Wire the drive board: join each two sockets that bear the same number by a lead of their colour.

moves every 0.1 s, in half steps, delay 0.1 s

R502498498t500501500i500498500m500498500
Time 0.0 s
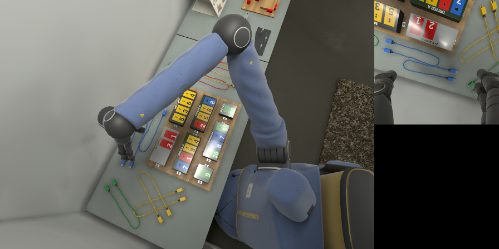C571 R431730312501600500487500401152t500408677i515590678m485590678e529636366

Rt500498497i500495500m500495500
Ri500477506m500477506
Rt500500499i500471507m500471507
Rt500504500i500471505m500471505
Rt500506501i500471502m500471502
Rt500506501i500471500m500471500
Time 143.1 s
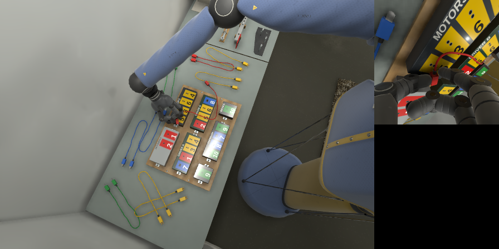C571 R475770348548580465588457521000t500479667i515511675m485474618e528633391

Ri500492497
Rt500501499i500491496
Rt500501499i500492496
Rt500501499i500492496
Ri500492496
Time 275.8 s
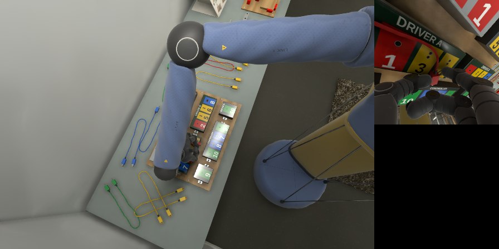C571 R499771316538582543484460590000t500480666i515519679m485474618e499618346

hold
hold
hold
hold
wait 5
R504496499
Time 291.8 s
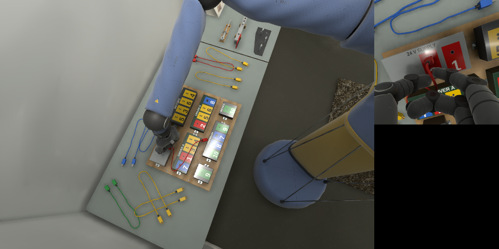C571 R467765315500600500570500572000t500480666i515501670m485474618e510617394

Ri500492495
Ri500492495
Ri500493495
R502492500
R504474499i500496496
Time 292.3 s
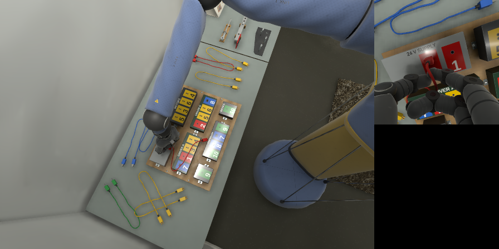C571 R467765315500600500570500572000t500479667i515492665m485474618e510617394

R504454499i500496496
R505436497e504474511
R506428491i500496496
R512422479
R514428471
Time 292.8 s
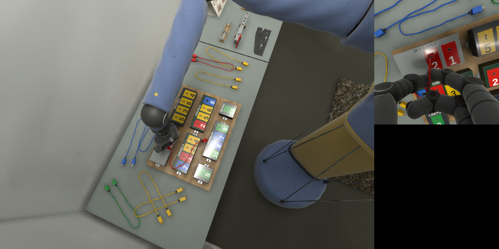C571 R468752314500600500570500572000t500479667i515491664m485474618e512612398

R520436459i500496496
R522444449
R526454439i500496496e485482466
R527460433t500501500e481482457
R531466430
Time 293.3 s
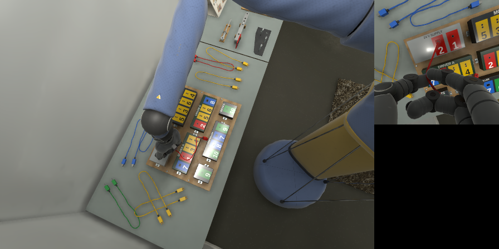C571 R473739302500600500570500571000t500478667i515492664m485474618e511607394

R532466426i500494495
R534468428500500502500
R531474432i500495496
R530478435e484490450
R528478435
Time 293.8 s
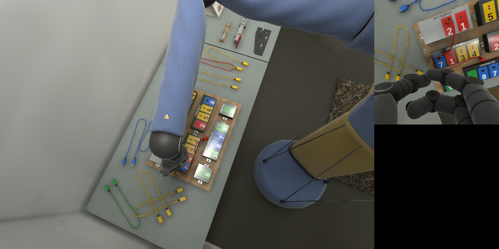C571 R481731285500600500570500571000t500478668i515490662m485474618e506604382

R529476433i500496496
R529472431
R531476432
R531478432i500496496e487494447
R533488430e488492439
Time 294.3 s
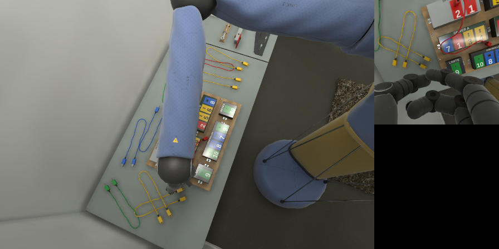C571 R488726268500600501570500571000t500478667i515490661m485474618e503601368

R531500430
R530520437
R526532446i500495496
R521542461
R513538475498500500500
